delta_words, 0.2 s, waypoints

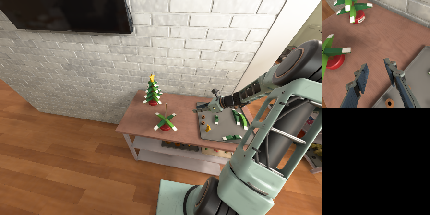R 263 560 544, -52 73 45, 66 0 75, 42. Base. Camera 687, 0 71 71, 100 0 0

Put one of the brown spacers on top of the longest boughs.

R right 49 down 14 near 1 tipaway 1 ccw 1 tipleft 1 B500500500
